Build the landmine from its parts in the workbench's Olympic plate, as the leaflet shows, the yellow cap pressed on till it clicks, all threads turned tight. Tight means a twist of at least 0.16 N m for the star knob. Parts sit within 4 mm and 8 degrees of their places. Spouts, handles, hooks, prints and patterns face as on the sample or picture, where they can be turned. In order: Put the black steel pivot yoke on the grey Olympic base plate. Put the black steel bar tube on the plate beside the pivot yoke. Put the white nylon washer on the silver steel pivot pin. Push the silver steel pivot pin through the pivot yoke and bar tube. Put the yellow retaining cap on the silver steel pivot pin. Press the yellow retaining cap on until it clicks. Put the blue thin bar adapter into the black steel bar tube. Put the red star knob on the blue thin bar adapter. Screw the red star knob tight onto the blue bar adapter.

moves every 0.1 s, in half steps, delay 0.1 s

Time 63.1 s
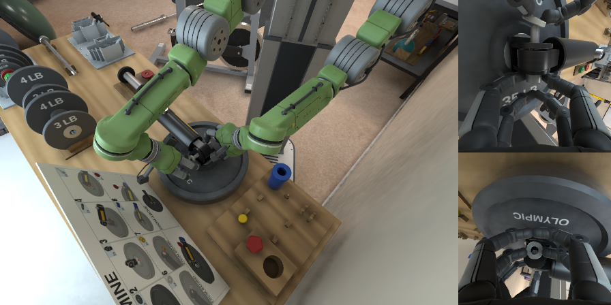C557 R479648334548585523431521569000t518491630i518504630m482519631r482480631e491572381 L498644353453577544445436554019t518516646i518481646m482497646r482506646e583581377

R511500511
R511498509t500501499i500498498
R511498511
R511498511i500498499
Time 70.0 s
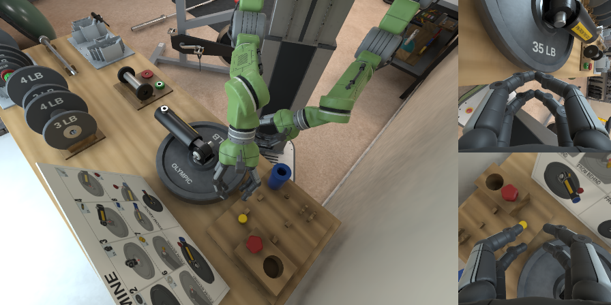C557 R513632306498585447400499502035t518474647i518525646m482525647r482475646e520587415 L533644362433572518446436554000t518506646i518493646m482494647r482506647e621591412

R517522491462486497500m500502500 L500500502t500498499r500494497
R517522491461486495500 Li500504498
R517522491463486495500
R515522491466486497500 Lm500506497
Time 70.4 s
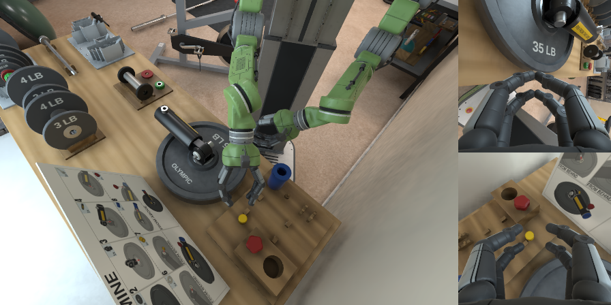C557 R517636303506569428400501492037t518473647i518526647m482527647r482473647e521592425 L533644362433572519446436554000t518506646i518493646m482494647r482506647e621592412

R515524491468488497500 Lr500495498
R513524491474492498500 Lm500505498
R509524493484494499500
R506518496490496499500
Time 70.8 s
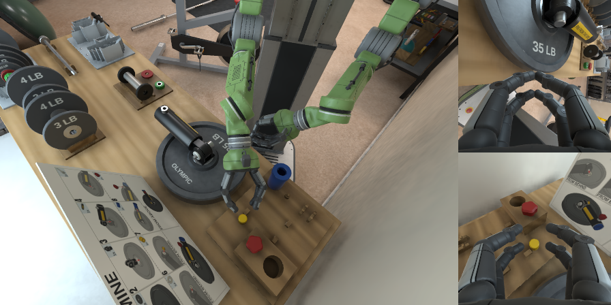C557 R520641300512555417401500485037t518473647i518526647m482527647r482473647e521595428 L533644362433572519446436554000t518506646i518493646m482494647r482506647e621592412

R504514500
R502508500
hold
hold
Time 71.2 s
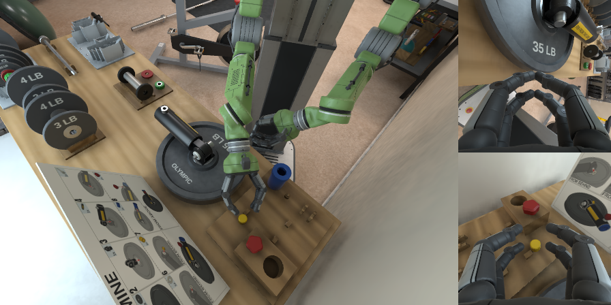C557 R520643300513553416401500485037t518473647i518526647m482527647r482473647e521596428 L533644362433572519446436554000t518506646i518493646m482494647r482506647e621592412

Lr500496498
R502498502 Lm500505498
Li500503499
hold
Lm500504498
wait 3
R498500502 L498500502m500504498r500496498
hold
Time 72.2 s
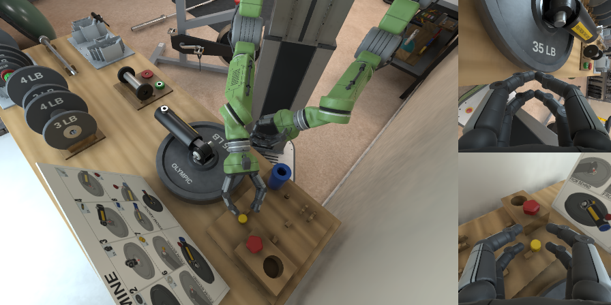C557 R520643300513553416401500485037t518473647i518526647m482527647r482473647e521596428 L533644362433572519446436554000t518506646i518493646m482493647r482506647e621592412

hold
R500498500 Lm500504498
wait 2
R502504500 Lr500497498
R502512496 L500498500
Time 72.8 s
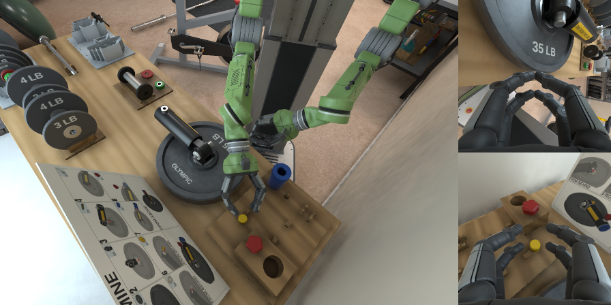C557 R520643300513553416401500485037t518473647i518526647m482527647r482473647e521596427 L533644362433572519446436554000t518506646i518493646m482493646r482506646e621592412

R503524490
R503532486
R503534486500502500500
R503530488t500503500i500497500m500497500r500503500
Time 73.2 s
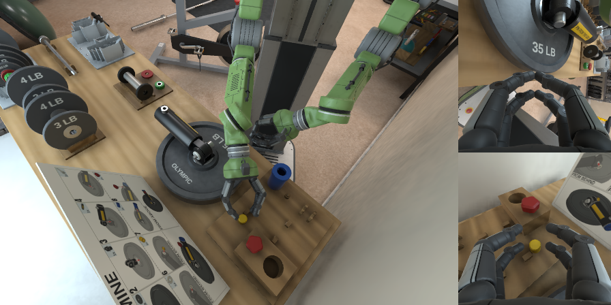C557 R521648297513553416401500485037t518473647i518526647m482527647r482473647e521597424 L532644362433572519446436554000t518506646i518493646m482494646r482507646e621592411

R503522492t500505500i500495500m500495500r500505500
R502514496t500505500i500495500m500495500r500505500
R502506498t500505500i500495500m500495500r500505500
R500504500t500505500i500495500m500495500r500505500
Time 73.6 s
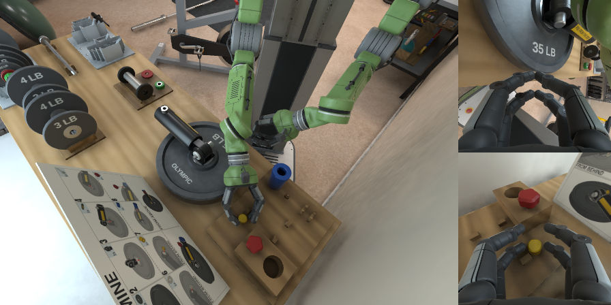C557 R521653295512553416401500485027t518478647i518522647m482522647r482478647e520598421 L532644362433572519446436554000t518506646i518493646m482494646r482507646e621592411

Rt500505500i500495500m500495500r500505500 Lm500503498
R500500502t500505500i500495500m500495500r500505500
Rt500505500i500495500m500500499r500500499
Rt500505500i500495500
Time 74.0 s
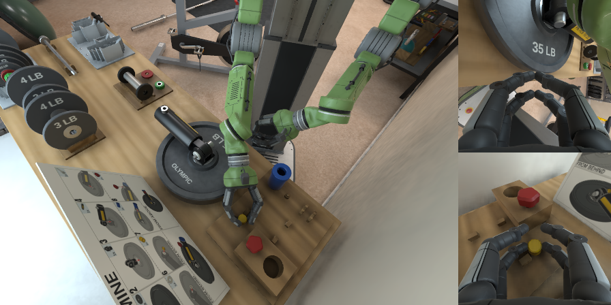C557 R521653295512553416401500485015t518485647i518516647m482519647r482481647e520598421 L533644362433572519446436554000t518506646i518493646m482493646r482506646e621592411

Rt500505500i500495500
Rt500505500i500494500
Rt500505500i500494500m500501501r500499501
Rt500505500i500494500
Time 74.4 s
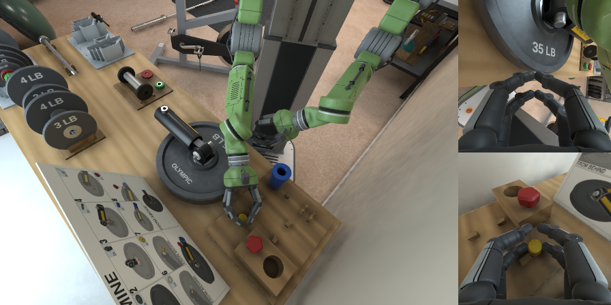C557 R521653295512553416401500485002t518491647i518510647m482520646r482480646e520598421 L532644362433572519446436554000t518506646i518493646m482493646r482506646e621592411

Rt500503499i500496498m500496499r500503499
Rt500511494i500483491m500481493r500518493
Rt500502500i500497500m500497500r500502500
Rt500502500i500496499m500497500r500503500
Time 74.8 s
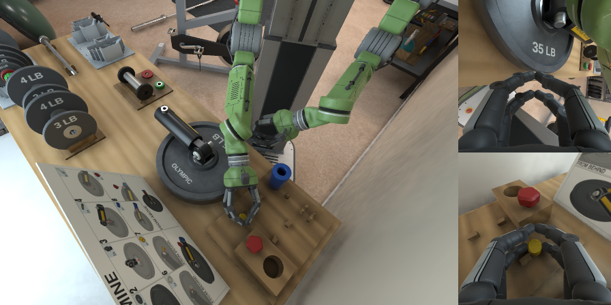C557 R521653295512553416401500485000t518495646i518506646m482518646r482481646e520598421 L532644362433572519446436554000t518506646i518493646m482493646r482506646e621592411

Rt500503499i500495498m500496499r500504499
hold
hold
hold
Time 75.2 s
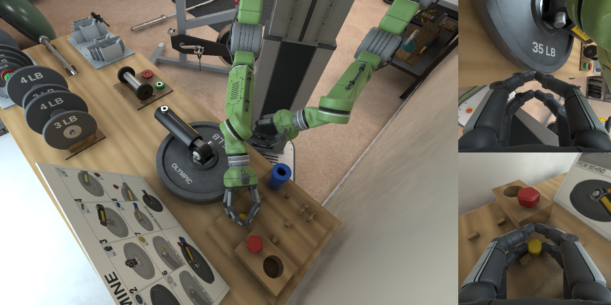C557 R521653295512553416401500485000t518494646i518506647m482519647r482480646e520598421 L532644362433572519446436554000t518506646i518493646m482493646r482506646e621592411

Rt500503498
Ri500495498
hold
R500496502
R500492502t500503499i500496498
R500486502
R498476504498498496500
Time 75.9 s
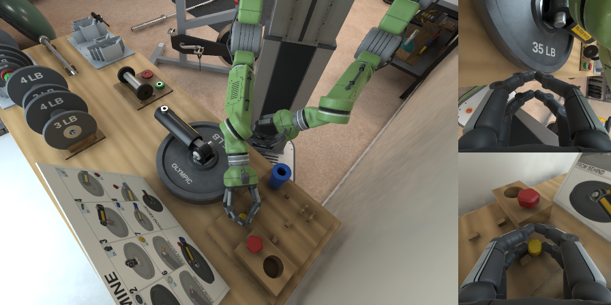C557 R521652295512553416401500485000t518494646i518506647m482519647r482480646e520598421 L532644362433572519446436554000t518506646i518493646m482493646r482506646e621592411

R494468506495496490500
R487466511493492483500
R481468516488488477500t500502498
R479470516486486471500 Li500504499
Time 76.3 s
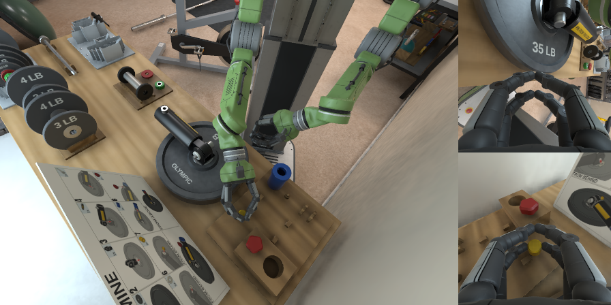C557 R519646297522547415403510480000t518494646i518507646m482519647r482480646e521598424 L533644362433572519446436554000t518506646i518493646m482493646r482506646e621592411

R477470516485488469500
R475468518490490473500t500503499
R474470520498494476500 Li500504498
R471472518513500483500
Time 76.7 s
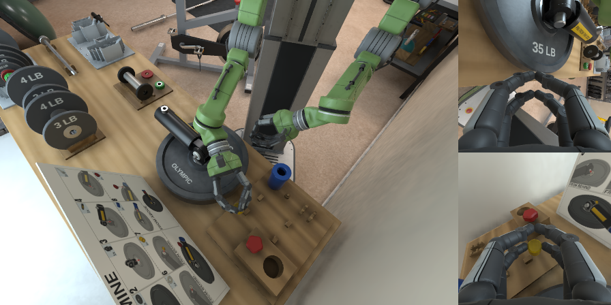C557 R514640300536536414408527472000t518493646i518506646m482519647r482480646e520599423 L532644362433572519446436554000t518506646i518493646m482493646r482506646e621592411

R469476519525504490500
R469478519534508495500
R467480519536510499500
R467480519538510501500
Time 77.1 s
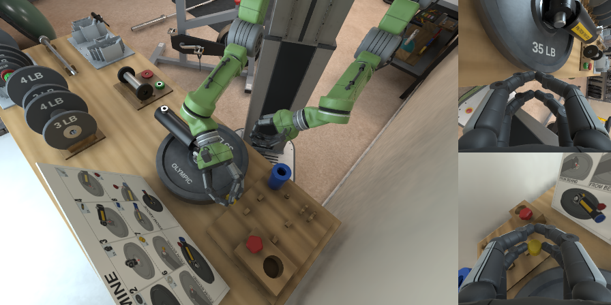C557 R507636304534551421408536483000t518493646i518506646m482519647r482480646e520596422 L532644362433572519446436554000t518506646i518494646m482493646r482506646e621592411

R465478519540510501500t500502499
R465480519540510499500i500497498
R465480519538510499500
R465480519538510499500
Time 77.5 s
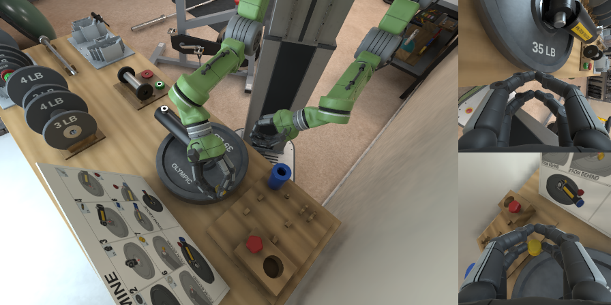C557 R500633308530571436408539500000t518493646i518506646m482519647r482480646e517592417 L532644362433572519446436554000t518506646i518494646m482493646r482506646e621592411

R465478517540510501500 L498500502
R465478517540510501500 L488500501i500503499
R467480517538510499500 L478500500
R469484517538510499500 L464500497
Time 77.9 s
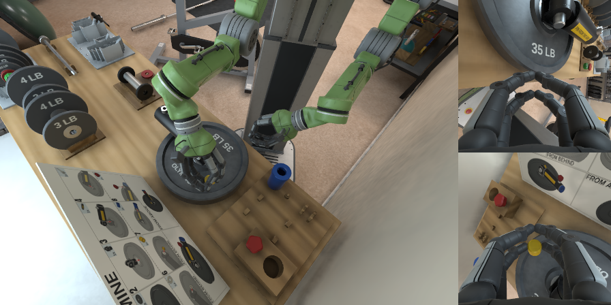C557 R493629312526586455408537517000t518493646i518507646m482519647r482480646e512587408 L530644362433572519446436554000t518506646i518493646m482493646r482506646e620592410

R471486516536510497500 L454500496
R471492518536510495500 L443502495m500504499
R472498520536510493500 L437500495
R472506522535510489500 L437500493
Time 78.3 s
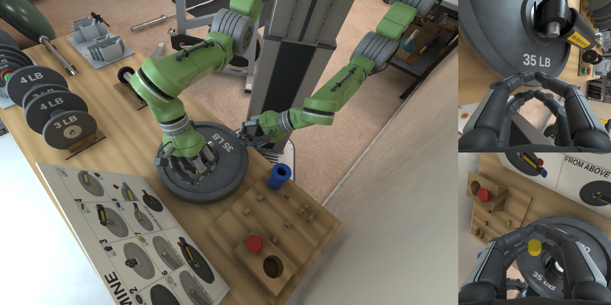C557 R486628316527593476411533532000t518493646i518507646m482519647r482480646e507580398 L519645361433572519446436554000t518506646i518493646m482493646r482506646e614592404

R474514522535512485500 L439500495
R474518524535512485500 L445502494498500502500
R476518524535512485500 L454500496
R476518524535512485500 L466500497
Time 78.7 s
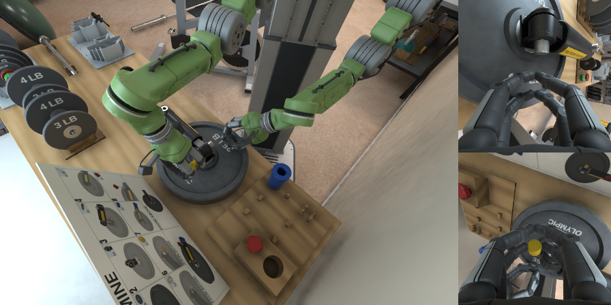C557 R481632321535593497418532548000t518493646i518507646m482519647r482480646e499573389 L507645359433572519446436555000t518506646i518493646m482494646r482506646e607592398

R476518522533514485500 L476500498500500500500
R476518522533514485500 L486500499
R478520524533512485500 L492498499
R480526522529510488500
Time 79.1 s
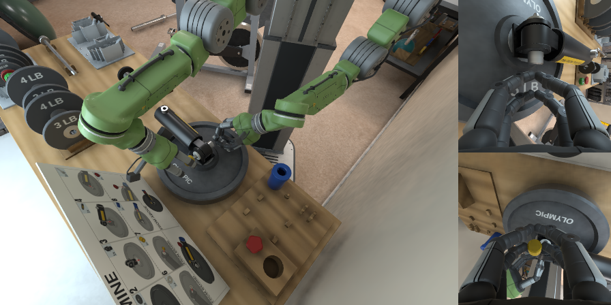C557 R476636326546587515427528562000t518493646i518507646m482519647r482480646e490566379 L503645358433572519446436554000t518506646i518493646m482494646r482506646e604591396

R485532519521508490500i500496499
R495538514514506495500t500503499
R501538512508504497500
R505532508
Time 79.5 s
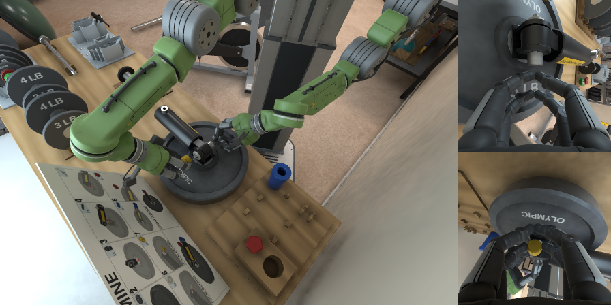C557 R474643329552582523432524569000t518494646i518507646m482519647r482480646e484565374 L503645358433572519446436555000t518506646i518493646m482494646r482506646e604591396

R504520506
R504510504
hold
Rt500502499
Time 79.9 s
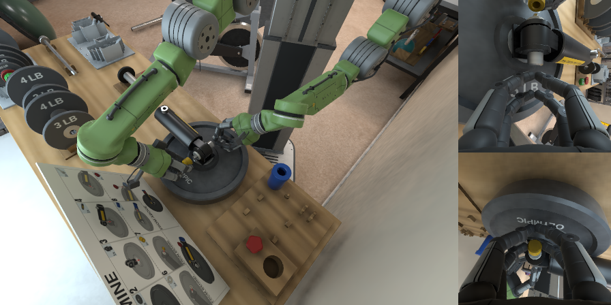C557 R474646330552582523432524569000t518494646i518507646m482519647r482480646e484567374 L503645358433572519446436555000t518506646i518493646m482494646r482506646e604591396

hold
Lm500503498
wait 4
R504496502
hold
hold
hold
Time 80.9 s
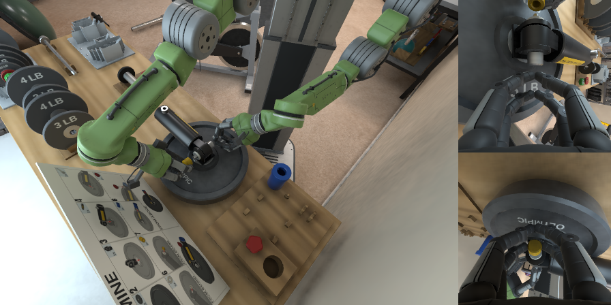C557 R474646329552582523432524569000t518493646i518506646m482519647r482480646e484567374 L503645358433572519446436555000t518506646i518493646m482493646r482506646e604591396

hold
hold
hold
hold
hold
hold
hold
hold
hold
Lm500504499
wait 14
R504498504 L502498500
R504498506
R507498509 L498500496
R509498509 L496500496
R509500511 L496498494
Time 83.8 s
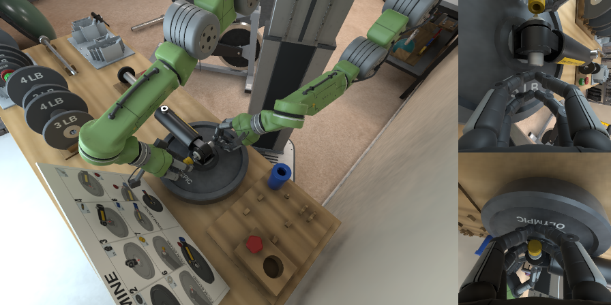C557 R475646330552582523432524569000t518493646i518506646m482519647r482480646e485567375 L502645358433572519446436555000t518506646i518493646m482493646r482506646e603591395

R509498509 L496498494
R509498509
R511498509 L498498498
R511498509 Lt500494497i500509496m500510496r500491496
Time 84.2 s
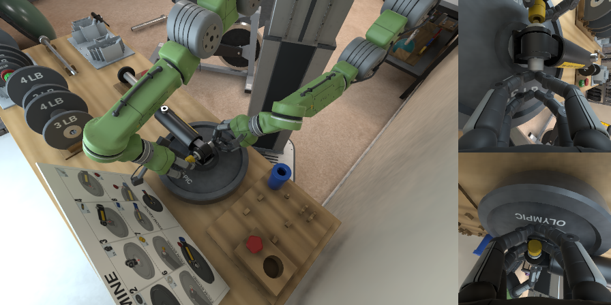C557 R476646332552582523432524569000t518493646i518506646m482519647r482480646e487568377 L501645357433572519446436554000t518506646i518493646m482493646r482506646e602591394

R511498509 L500498500t500484492i500523487m500523487r500477487
R509498507 Lt500475485i500535476m500535475r500464475
R509498507 Lt500474483i500536473m500537472r500462472
R506498506 Lm500537473r500463473
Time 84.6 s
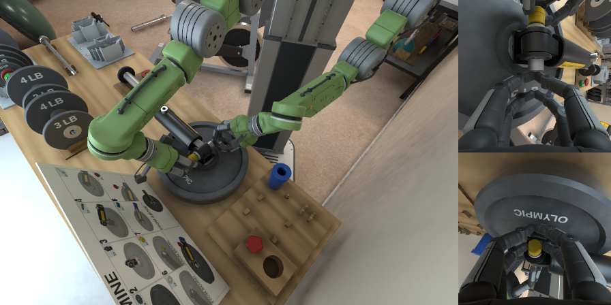C557 R478646333552582523432524569000t518493646i518506646m482519647r482480646e488568378 L501645356433572519446436554000t518504645i518495646m482495645r482505645e602591394

R507498507
Li500536474m500538473r500463473
hold
hold
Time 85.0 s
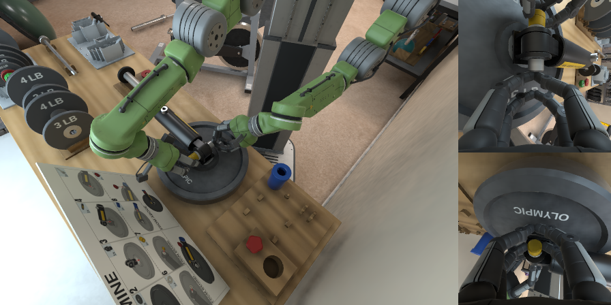C557 R479646334552582523432524569000t518493646i518506646m482519647r482481646e489569379 L501645356433572519446436554000t518504645i518494645m482495645r482505645e602591394

Lm500538473r500462473
Rt500502499i500497499
R502498502t500496500i500503500m500498499r500502500 Lt500476484r500463473
Rt500487501i500513501m500503500r500498500 Lt500482489i500528482m500530481r500470481
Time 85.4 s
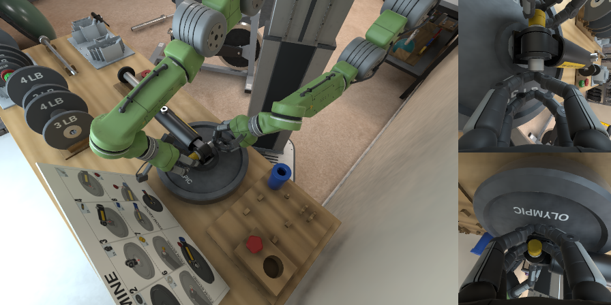C557 R479646334552582523432524569000t518492646i518507646m482519647r482480646e489569379 L501645356433572519446436554000t518504645i518494645m482495646r482505646e602591394

Rt500482500i500518500m500505500r500496500 Lt500489493i500519489m500521488r500479488
Rt500486500i500515500m500505500r500496500 Lt501496497i500509495m500511494r500489494
R502498500m500503500 Lt500502499i500500499m500502498r500498498
Rt500499500
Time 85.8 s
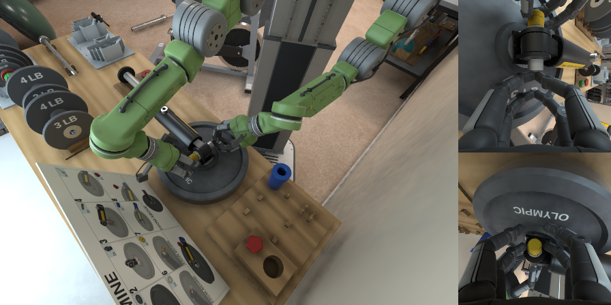C557 R479646334552582523432524569033t518475646i518524646m482524647r482477646e488569379 L501645356433572519446436554000t518506645i518494645m482494646r482506646e602591394

Lt500495498i500508497m500510495r500490495
Lt500486494i500519490m500522488r500478488
Rt500501500i500499500 Lt500504502i500497502m500498501r500502501
R500498502 Lt500501502i500500502m500500502r500500502
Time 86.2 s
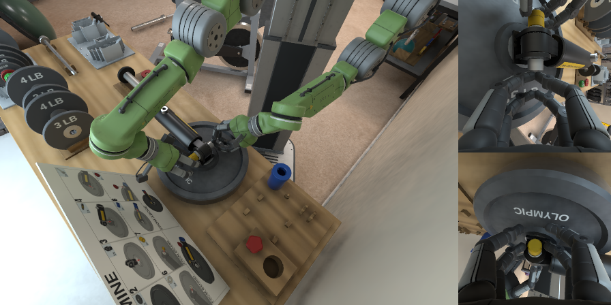C557 R479646334552582523432524569033t518476646i518525646m482524647r482476647e488569379 L501645356433572519446436554000t518506645i518494645m482494645r482506645e602591394

R496498498 Lm500500501
R493498493t500503500i500497500m500497500r500503500 Lt500497500m500502500r500498500
R489498487t500504500i500496500m500495500r500505500 Lt500492496i500512494m500513494r500487494
R487498487t500504500i500496500m500495500 Lt500482489i500527483m500528483r500472483
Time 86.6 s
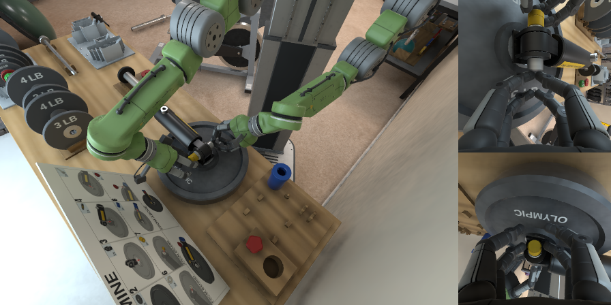C557 R477646332552582523432524569027t518478646i518522646m482522647r482478647e487568377 L501645356433572519446436555000t518506646i518494647m482494647r482506647e602591394

R489498491t500504500i500496500m500495500r500505500 Lt500481489i500529482m500529482r500471482
R496498494t500504500i500496500m500495500r500505500 Lt500489494i500518490m500519489r500482489
Rt500504500i500496500m500495500r500505500 L502498502t500497498i500508496m500508496r500492496
Rt500504500i500496500m500495500r500505500 Lt500501499i500502498m500503498r500498498
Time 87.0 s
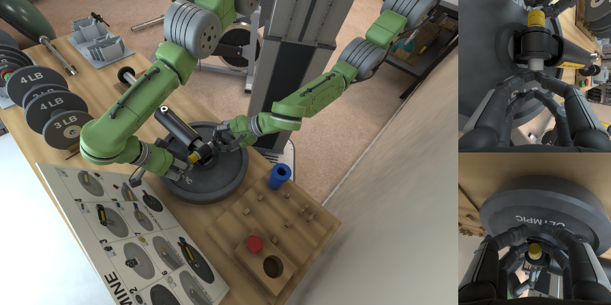C557 R475646330552582523432524569018t518484646i518517646m482516647r482484647e485567374 L501645356433572519446436554000t518506645i518495646m482495646r482506646e602591394

R504498504t500504500i500496500m500495500r500505500 Li500502499
R504498506t500504500i500496500m500495500r500505500 Lm500503498
Rt500504500i500495500m500495500r500505500
R504498504t500504500i500495500m500495500r500505500
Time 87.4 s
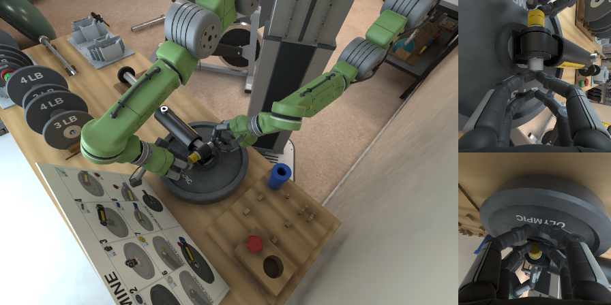C557 R475646331552582523432524569008t518489646i518513646m482510647r482490647e485567375 L501645356433572519446436555000t518508645i518494646m482494646r482507646e602591394

R504498504t500504500i500495500m500495500r500505500 Lt500501501i500499501m500499501r500501501
Rt500504500i500495500m500495500r500505500
R504498504t500504500i500495500
R506498506t500501500i500498500m500496499r500504499 Lt500498500m500501500r500499500
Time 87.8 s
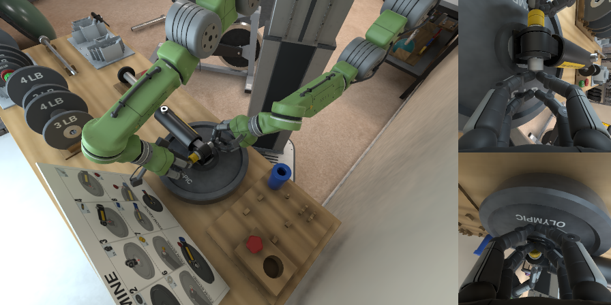C557 R476646331552582523432524569000t518493647i518507647m482507648r482493648e486567375 L501645356433572519446436555000t518509646i518494646m482492647r482508647e602591394

R507500507t500508496i500487494m500485493r500515493 Li500501500r500498500
R507502507t500518490i500473484m500471483r500529483 L500498500t500497501i500498501m500502500
R509502509t500519489i500473483m500470481r500530481 L496496496t500499500i500499500m500500499r500500499
R511504511t500512494i500483491m500480489r500520489 L494494494t500490494i500516492m500517491r500484491
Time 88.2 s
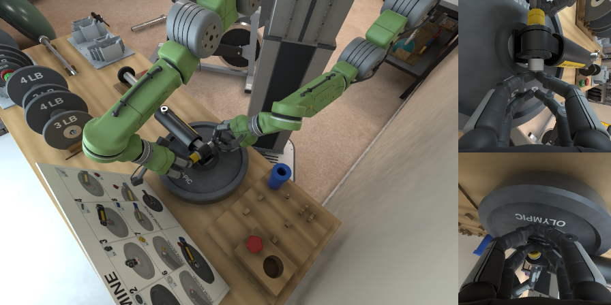C557 R476646332552582523432524569000t518495646i518505646m482505647r482495647e486567376 L501646357434572519446436555000t518508647i518494646m482493647r482507647e602591394

R513506513t500504498i500493497m500491495r500509495 L491492491t500479487i500530481m500531480r500469480
R513508513t500500499i500498499m500496498r500505498 L489490491t501474482i500538472m500538472r500462472
R515508515r500504498 L489486489t501474484m500537473r500463473
R515508517m500497498 Li500536474r500463474
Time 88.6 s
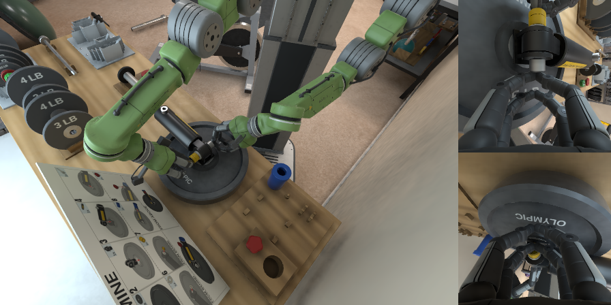C557 R476647332552583522432524569000t518493646i518506646m482505646r482494646e487568377 L501646356434573520446436554000t518506645i518496645m482496645r482505645e601591394

Rr500504498 L489486487
Rm500497499r500503499
Rm500497499
Rm500498499 L487484489
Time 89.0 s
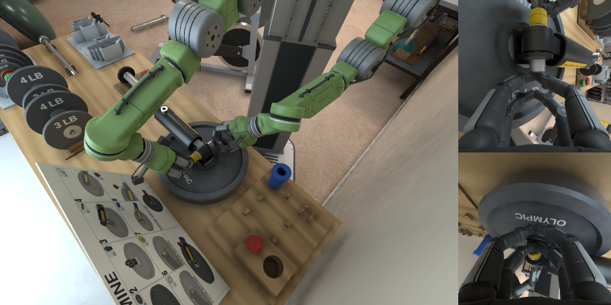C557 R476647332552583522432524569000t518493646i518506646m482506645r482494645e487568377 L501646356435573520445436554000t518506645i518496645m482495645r482505645e601591394

Rr500502499
hold
hold
Rm500499500r500501499
L489486489
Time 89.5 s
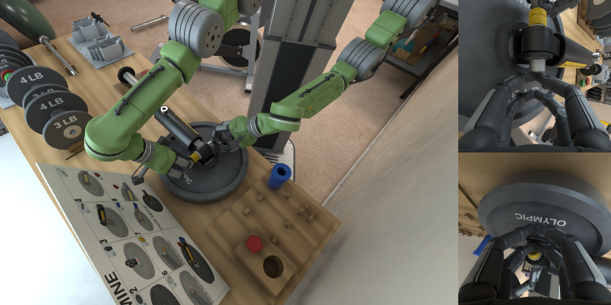C557 R476647332552583522432524569000t518493646i518506646m482506644r482494645e487568377 L501646356435573520445436554000t518506645i518496645m482495645r482505645e601591394

R513506513r500501500
R509506509 L493486493
R506504506 L498488496
R500500502r500501500 L502492502500500502500
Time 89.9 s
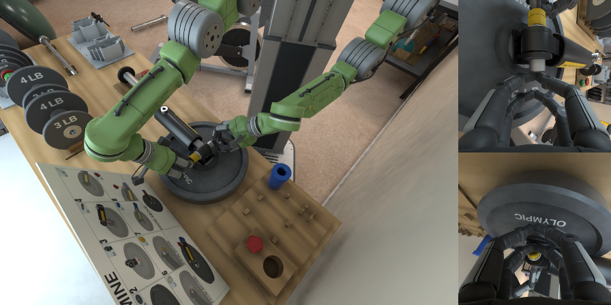C557 R476647332552582523432524569000t518493646i518506646m482506644r482494644e486568376 L501646356434573519446436554000t518505645i518496645m482495645r482505645e601591394

R496494496498498500500 L508494505
R491486493i500498499m500501500r500501500 L517494509t500476485i500536475m500536475r500464475
R489472491494496500500t500491501i500509501m500511502r500489502 L529484508500500498500t500488492i500521486m500522486r500478486
R492460497492490501500t500475502i500526502m500529503r500471503 L536468501t500509499i500494498m500495498r500505498
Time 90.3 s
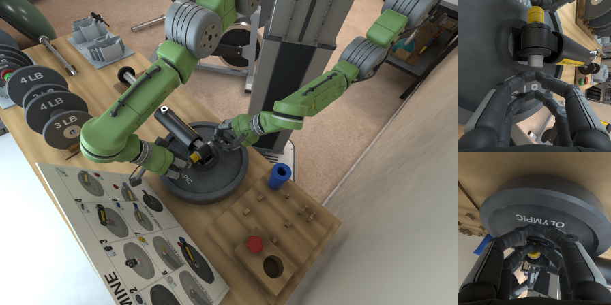C557 R474645330552583522431525568000t518491646i518507646m482509645r482491646e485566375 L504644357434573520446436554000t518506645i518496645m482495645r482505645e604591396

R496450502486482501500t500467501i500535501m500537501r500463501e514504519 L546450494t500521501i500475501m500477501r500524501
R503448508480476502500t500475500e522514528 L551442490t500522502i500474503m500476502r500524502
R507452513472466504500m500515499r500486499e529512538 L555442484500500498500r500519502e519496509
R512458519466458507500i500506499m500504499 L558448475498500494500
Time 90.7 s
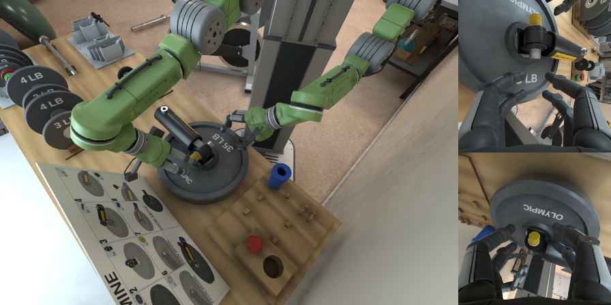C557 R474635331547587518420532551066t518458647i518540647m482544647r482456647e490567381 L513633355434573519445436554039t518528646i518473647m482473647r482527646e609588398

R516468523464452507500r500499500 L563464465493500489500
R518470523460448507500m500499500r500501500 L567470455491500485500
R518474523461446509500m500499500 L568482448491498483500i500499500
R516476521463446511500 L568486444488498481500
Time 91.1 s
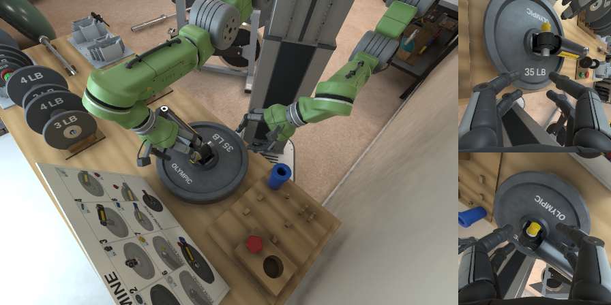C557 R476629335536593508407535510069t518457647i518543647m482544647r482456647e499572393 L527627346441579515439445557044t518530646i518471647m482471647r482530647e610587398

R515480513465444511500m500499500 L570490442486498479500
R515484507469442513500r500501500 L572490442486496477500
R514488501473442514500m500499500 L573490440486496477500
R514490495475440516500t500501500i500499500m500498500r500502500 L573490440486496477500
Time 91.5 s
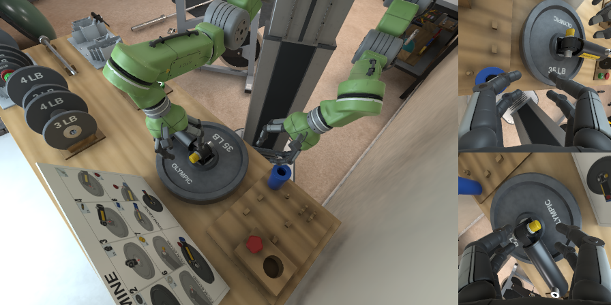C557 R479626336525597499409523465069t518457647i518543647m482543647r482457647e505577401 L541626334453588506431459560044t518530646i518470647m482471647r482530647e610585395

R513494493475440516500 L573490440486496477500
R513492493475438518500m500499500 L574490442486498477500
R514492495475438518500 L573488440486498477500
R511490493474436520500 L571490440486496479500
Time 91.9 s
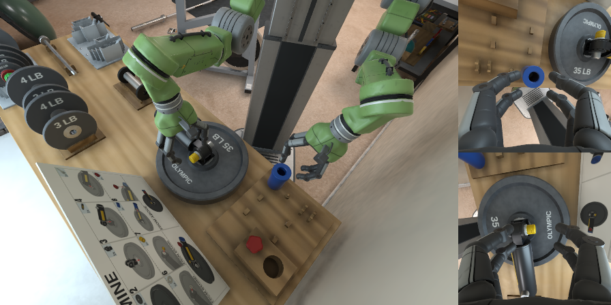C557 R481625334515598490431504427068t518458647i518542647m482542647r482458647e509583405 L557624321467594497425476562044t518530646i518470647m482471647r482530647e610582391

R511492493475436518500 L570492444486496479500
R512494495475436518500 L566492447486498479500
R513494493479438516500e509514513 L562490451488498481500e498502476
R513496493481438518500 L555492455491496483500
